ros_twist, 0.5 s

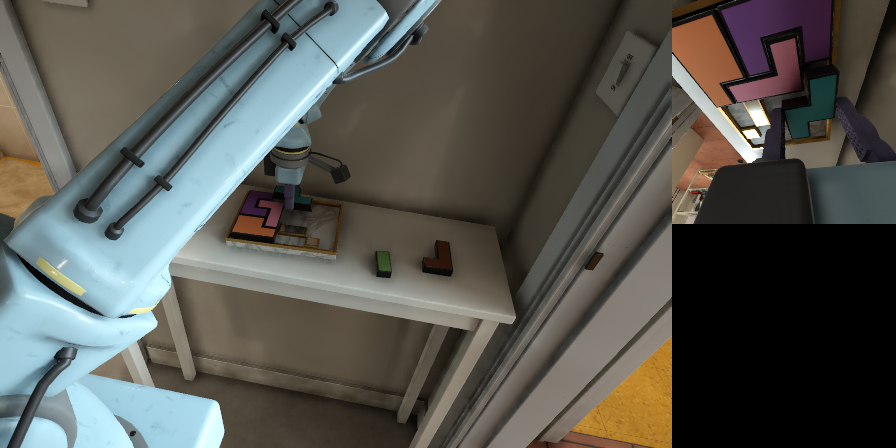R 562 -91 905, 0 0 -100, 100 6 0, 51. Camera -17 -231 1351, 77 7 -64, 16 -98 9

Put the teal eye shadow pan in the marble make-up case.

twist: {linear: {x: -0.001, y: 0.001, z: -0.021}, angular: {x: 0.00, y: 0.00, z: 0.00}}
gripper: {position: 0.047}
